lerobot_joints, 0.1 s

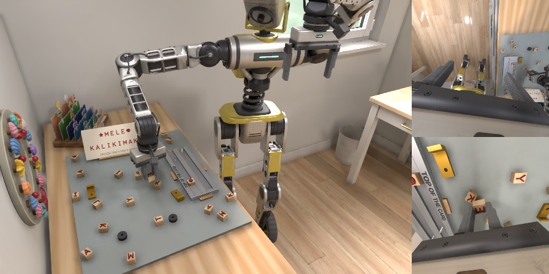R joints 15 86 -37 103 -100 74 -11, 321 -474 79, -7 -5 -100, 46 -89 1, 25. L joints 136 0 -113 59 -40 98 -127, 442 -14 475, 0 0 -100, 0 -100 0, 110. Torso joints 485. Base. Camera 1157 -405 766, -83 13 -54, 15 99 0
{"right_j1.pos": 14.9, "right_j2.pos": 86.3, "right_j3.pos": -37.3, "right_j4.pos": 102.6, "right_j5.pos": -100.3, "right_j6.pos": 73.8, "right_j7.pos": -10.8, "right_grip.pos": 23, "left_j1.pos": 136.5, "left_j2.pos": 0.0, "left_j3.pos": -113.3, "left_j4.pos": 59.3, "left_j5.pos": -39.7, "left_j6.pos": 97.8, "left_j7.pos": -127.2, "left_grip.pos": 100, "t1.pos": 485.0, "forward.pos": 0.0, "left.pos": 0.0, "turn_left.pos": 0.0}

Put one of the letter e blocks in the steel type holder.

{"right_j1.pos": 15.8, "right_j2.pos": 83.0, "right_j3.pos": -37.2, "right_j4.pos": 109.8, "right_j5.pos": -104.0, "right_j6.pos": 77.9, "right_j7.pos": 1.9, "right_grip.pos": 0, "left_j1.pos": 136.5, "left_j2.pos": 0.1, "left_j3.pos": -113.3, "left_j4.pos": 59.3, "left_j5.pos": -39.8, "left_j6.pos": 97.8, "left_j7.pos": -127.2, "left_grip.pos": 100, "t1.pos": 485.0, "forward.pos": 0.0, "left.pos": 0.0, "turn_left.pos": 0.0}
